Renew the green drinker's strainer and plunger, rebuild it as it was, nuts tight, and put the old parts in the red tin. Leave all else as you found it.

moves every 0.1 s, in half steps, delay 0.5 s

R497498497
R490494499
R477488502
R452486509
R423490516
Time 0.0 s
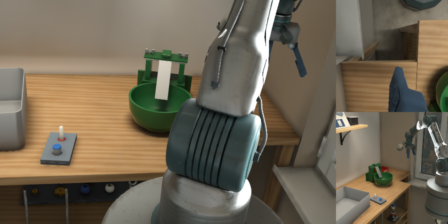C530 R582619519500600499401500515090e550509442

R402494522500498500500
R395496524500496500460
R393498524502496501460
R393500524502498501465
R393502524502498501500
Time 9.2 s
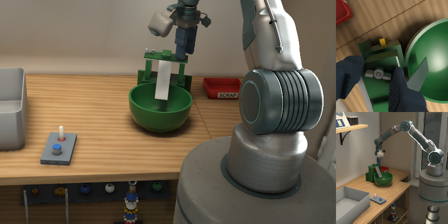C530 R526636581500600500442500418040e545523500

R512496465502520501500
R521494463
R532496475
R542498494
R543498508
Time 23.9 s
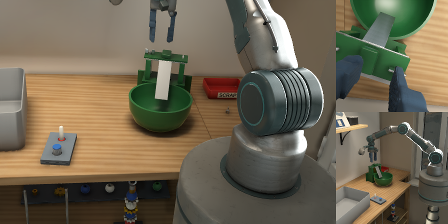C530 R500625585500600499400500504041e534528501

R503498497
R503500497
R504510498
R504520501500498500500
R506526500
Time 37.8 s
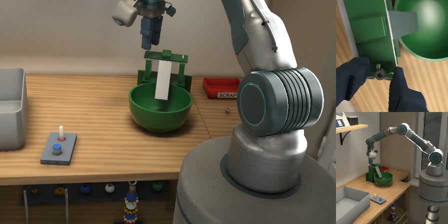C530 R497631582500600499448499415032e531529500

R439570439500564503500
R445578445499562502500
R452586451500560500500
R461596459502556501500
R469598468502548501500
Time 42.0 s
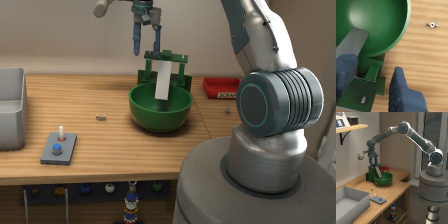C530 R493632574499600499400500508047e528526496

R506514500
hold
hold
hold
R504510495
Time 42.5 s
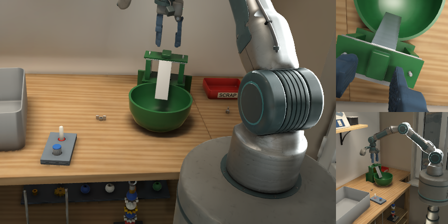C530 R508628586499600499400499506047e537528502

R504522495
R507528495
R510526498
R510514495
R505504497
hold
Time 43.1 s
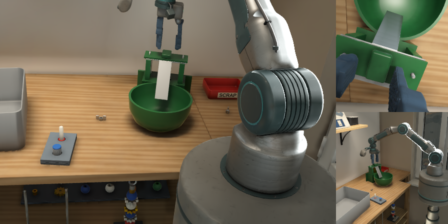C530 R509631586500600500400500506047e537529503

hold
R503498497500500500475
hold
hold
R503496497
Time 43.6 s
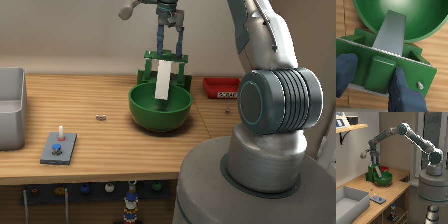C530 R510637586500600500400500506047e537531504

hold
hold
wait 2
R503484497
R498470496
R482454487
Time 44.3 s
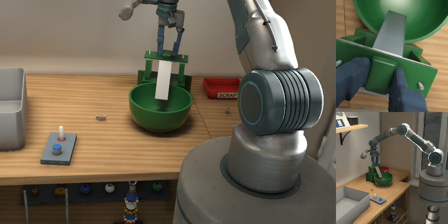C530 R510637586500600500400500506031e537531504

R460450476500498500500
R428462462500486500500
R410482454500472500500
R404498452500460500500
R404502452500454500500
R404506452502448501500
R404510449500444503500
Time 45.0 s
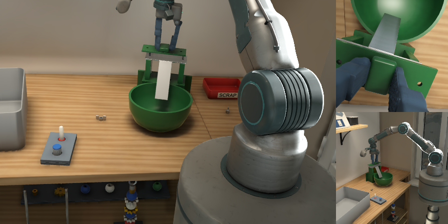C530 R506630583500600500400500506031e536527501

R405516451499442502500
R408522453500440500500
R411534456500438500500
R416546457499440502500
R426562460500442503500
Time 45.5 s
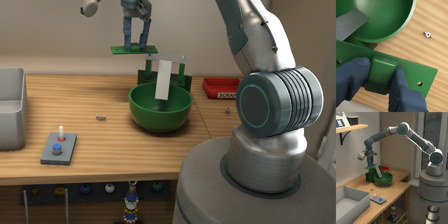C530 R480629572500600500405501468031e523527495

R435574465502442501500
R448584471502444501500
R459592478502450501500
R472596484502456501500
R482598487500462500500
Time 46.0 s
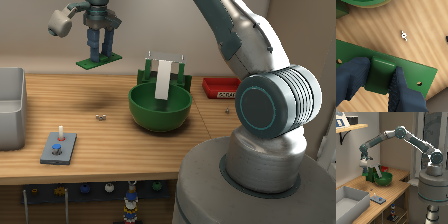C530 R455638560501600499437500422031e509535492

R489590491500476500500
R497578495
R501552496
R503530497
R501510498502500501500
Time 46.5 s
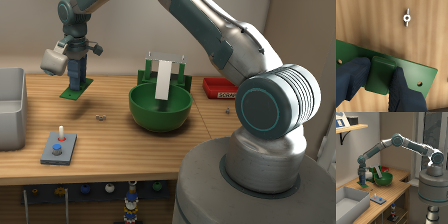C530 R442660553500600500479500402031e498551493

R503504497502500501515
hold
hold
hold
R501498498500500500500
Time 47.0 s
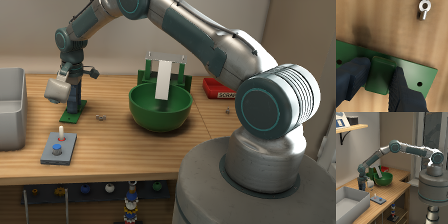C530 R439681552501600499493499400031e494564496

hold
hold
hold
R502486494
R505470491
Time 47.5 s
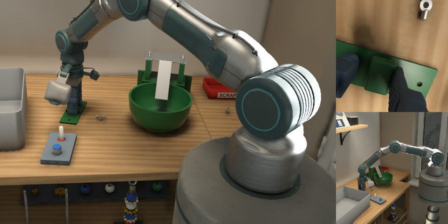C530 R439682552500600500494500400046e494564496

R517444496502502501500
R534424503500506503500
R556418508500524506500
R569424512501542508512
R578428514502554510500
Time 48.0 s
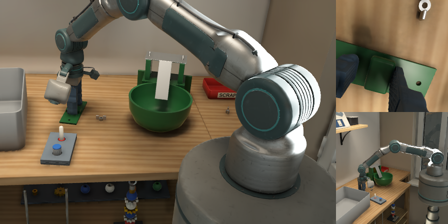C530 R439681552500600500494500400046e494563496

R581430516504562511500
R582432518507568511500
R582434518508570512500
R585436518509572511500
R587438519511574509500
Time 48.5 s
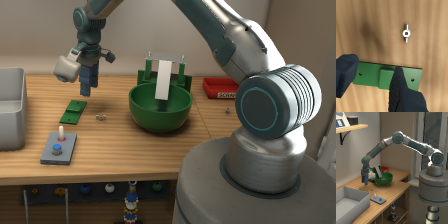C530 R450664553496600501476500403046e504544494

R588442520513572506500
R591446523515568505500
R596454527513562503500
R597466531511556502500
R586496534508544499500
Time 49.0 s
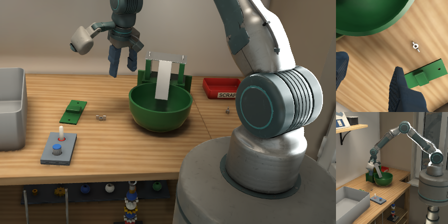C530 R474645559489598515419499442058e521523489

R568522537507530498500
R539536528504514498500
R517528514501504498500
R505514504
hold
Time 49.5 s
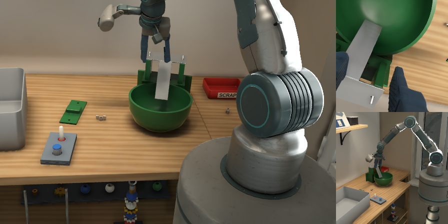C530 R499634567498595530400499497058e533511483

hold
hold
R502506501
R503518505
R505532510
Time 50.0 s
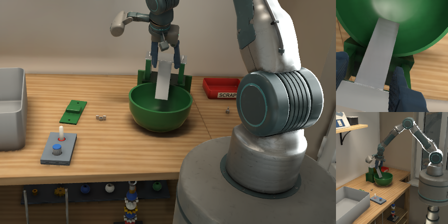C530 R506641572502595532400500506058e534515488

R508540512
R509536511
R508524507
R506510502
R504502501502498501476
hold
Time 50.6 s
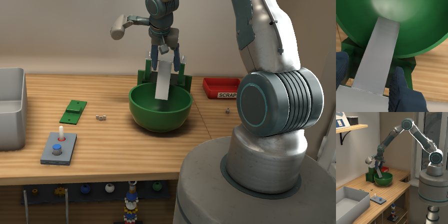C530 R506645574502595532400500506058e534518491

R504500501500498500500
hold
hold
R501500498
hold
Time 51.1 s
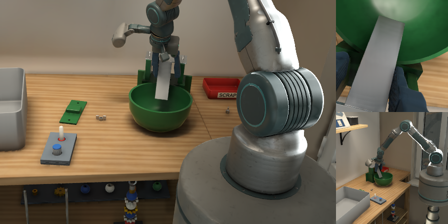C530 R508651576502595533400500506058e533521494

hold
R501488498
R501474498
R501450498
R500432494
R489432472
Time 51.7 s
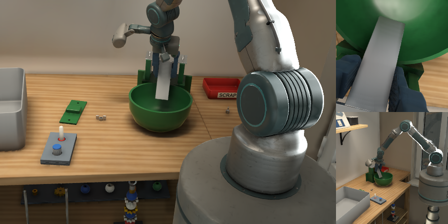C530 R508651576503594533400500506043e533522495

R473444445497494500500
R456468423492480501500
R446488409484464500500
R444504405480452496500
R443508404475444495500
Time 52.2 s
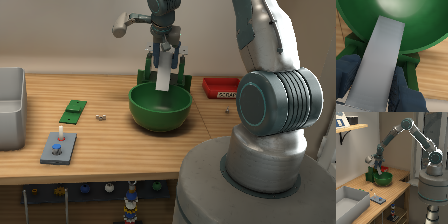C530 R508643576502595532400500506043e535517491

R441512402472438492500
R443516404474436488500
R446522403476434485500
R450528405476432482500
R457540408479432479500
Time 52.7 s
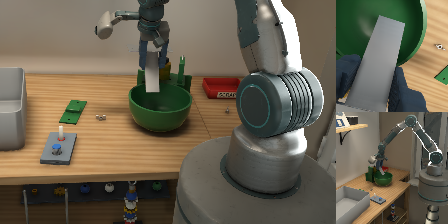C530 R495637553496598521403501476043e533509480

R466552413481432479500
R477566422485436477500
R489578433490442478500
R505588449494450479500
R516592463497456482500
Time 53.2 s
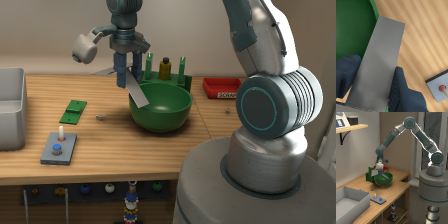C530 R480643528505600497435501424043e522512477

R522586477499472489500
R522572487500490497500
R515548495500498500500
R508528497
R503512497
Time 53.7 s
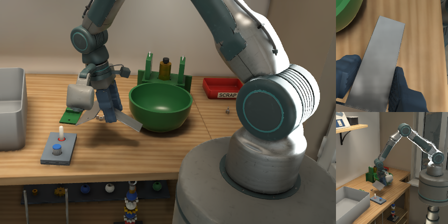C530 R476664511529596496484501401043e504525477

R501502498502500501515
R501500498500500503500
hold
hold
hold
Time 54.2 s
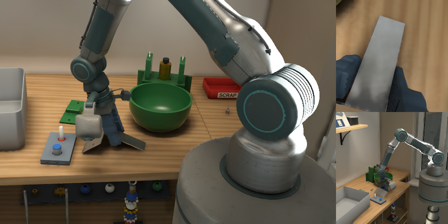C530 R480680509533594498493501400043e496536480

hold
hold
hold
R495484496
R490468494
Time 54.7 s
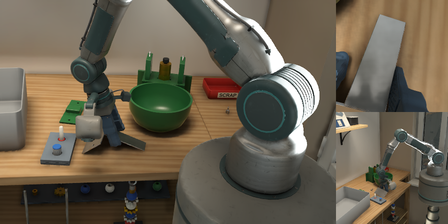C530 R480680509533594498493500400058e496537480

R484440497
R484418507500502500500
R494410529500514503500
R510412550498530506500
R522422566497544510500
R531432574498552511471
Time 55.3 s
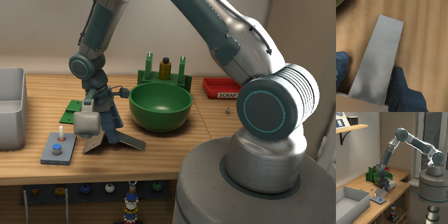C530 R478676509532595498493501400058e496535479

R537442579500558513500
R540446582501562514500
R545452583504566514500
R546456584505566515500
R548458589507566514500
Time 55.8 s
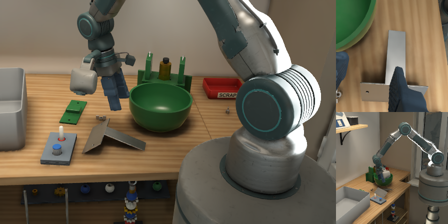C530 R479654521525596490468498405058e508524479

R549462590508566512500
R549464590509564511500
R549464590512560510500
R551466591512554508500
R551470591512548505500
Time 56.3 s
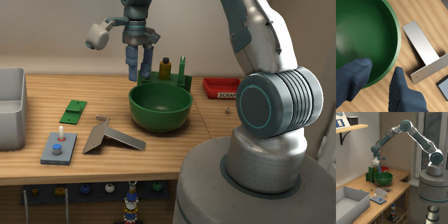C530 R489642541505598483424493435029e525520489

R549480590510538503500
R546488582509524502500
R533500557504512501500
R516510530
R505510510
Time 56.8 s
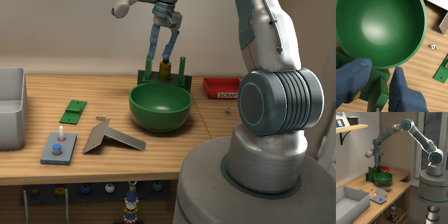C530 R504632569487599494401486491029e538519495

hold
hold
hold
R500506497
R498516499
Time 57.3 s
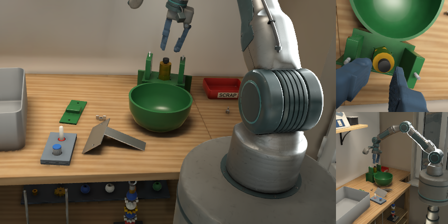C530 R512632586485599500401485507029e543526502

R497532497
R495542496
R498538496
R501524498
R503510497
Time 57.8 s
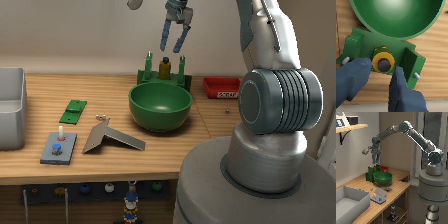C530 R512633586485599501401485507029e543526502

R503502497
R503498497
hold
R503496497500500500485
hold
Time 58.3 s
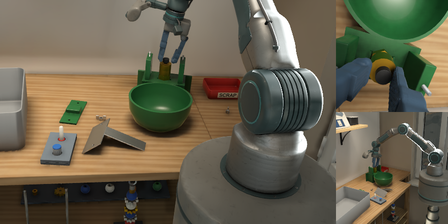C530 R511642586485599501401485506029e542530505

hold
hold
hold
hold
hold
R501498498500500500490
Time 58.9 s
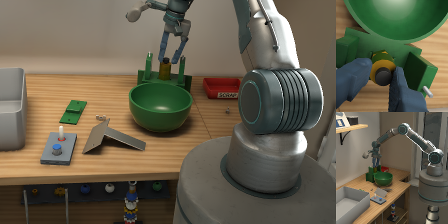C530 R511643585485599501401485506029e542531506

hold
hold
R503496497
hold
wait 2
R503484497
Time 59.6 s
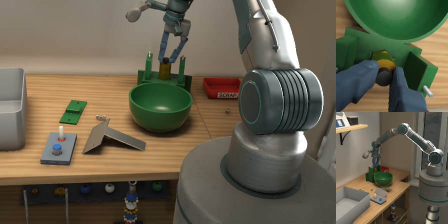C530 R511643586485599501401485507020e542531506

R503468497
R514444496
R532430493
R563438488
R590466485
R602502485
R601530484
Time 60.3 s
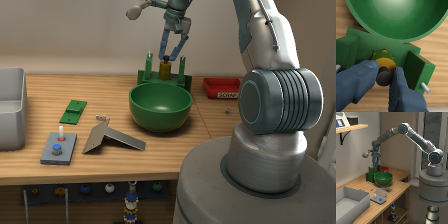C530 R511640586485599501401485507020e542529505

R597550483
R594558483501500498500
R591562483
R588566483
R585568484
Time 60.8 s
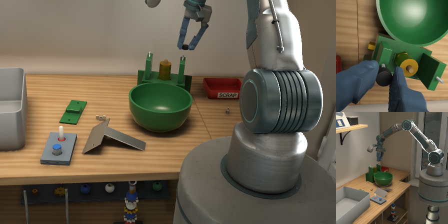C530 R526629584485599501401485506020e552521500

R582570484
R582570484
R581572485
R578574485
R573576486
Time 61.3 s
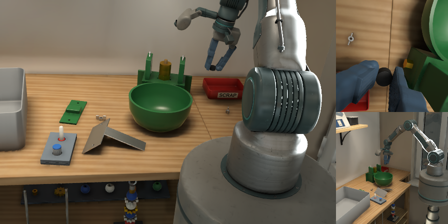C530 R554646579485599501401485506020e564524503

R560574488
R545568491
R522550493
R505530497
R498512499
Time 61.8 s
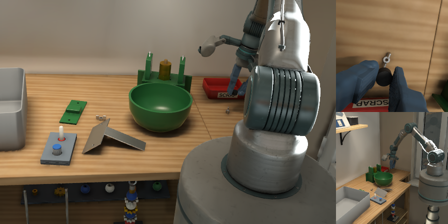C530 R574664576484599501401484506020e576534510

R498502499501500498510
R500498497500500500509
R500498497500500500500
hold
hold
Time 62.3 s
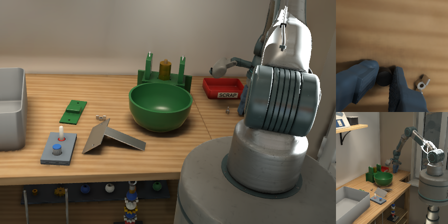C530 R586682574484599501401484506020e583545515

hold
R498496499
hold
hold
hold
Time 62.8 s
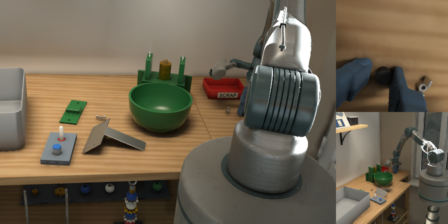C530 R586683574485599501401485506029e583545515

hold
hold
R497498497
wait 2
R498498499
hold
R500496497
R500482497
R496464499500502500500
R485436503500508500500
R472414505498520499500
R454408511500548497500
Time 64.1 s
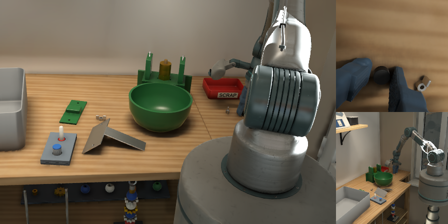C530 R585683574485599501401485506029e582545515

R436414516498574496520
R426424516495588496500
R426430516495596496500
R429438515497600497500
R430442514496600499500
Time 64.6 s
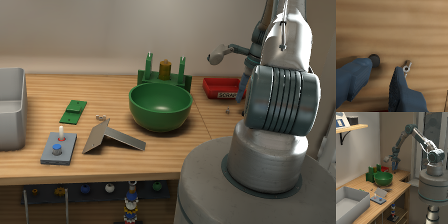C530 R581668575486599503403486518029e580536511

R429444513494602498500
R427444514493602499500
R423446513494602500500
R420448513495602503500
R413448515495600503500
